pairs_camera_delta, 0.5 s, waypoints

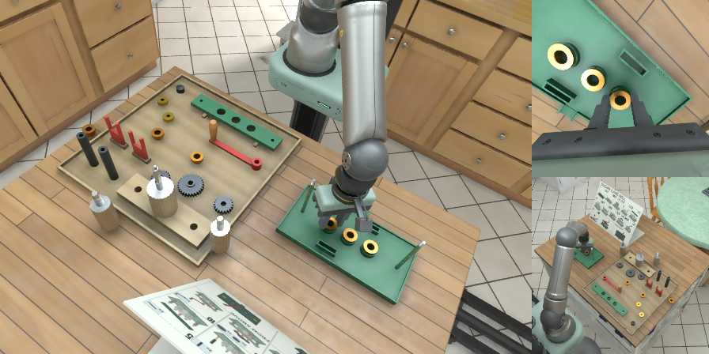R 145 99 785, -11 59 80, -97 11 -21, 30. Base. Camera 718, 10 -58 -81

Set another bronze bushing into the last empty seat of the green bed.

position x=+0 y=+1 z=+4 rotation rx=-0.5 ry=-0.6 rz=-0.2 grip=-30 | base forward=+0 left=+0 turn_left=+0.0
